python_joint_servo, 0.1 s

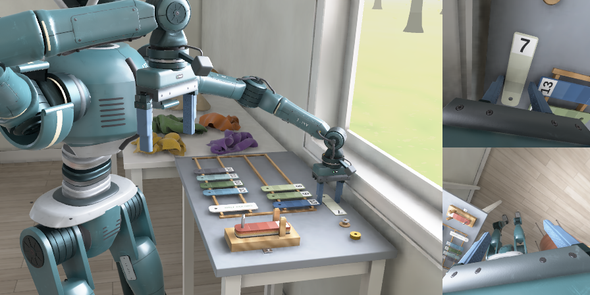R joints 130 45 -100 109 -58 98 -116, 377 -179 412, 0 0 -100, 0 -100 0, 110. L joints 55 65 -77 57 -92 67 -55, 439 571 12, 0 0 -100, -71 -70 0, 52. Torso joints 466. Base. Camera 869 -810 668, -49 81 -33, 85 53 3
right.servo_j([2.265, 0.793, -1.753, 1.908, -1.010, 1.714, -2.031])
right.gripper.move(0.110)
left.servo_j([0.956, 1.143, -1.336, 0.992, -1.601, 1.162, -0.966])
left.gripper.move(0.052)
torso.move(0.466)
base.move(0.000, 0.000, 0.000)

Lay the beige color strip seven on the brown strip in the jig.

left.servo_j([0.956, 1.141, -1.337, 0.990, -1.601, 1.163, -0.966])
left.gripper.move(0.033)
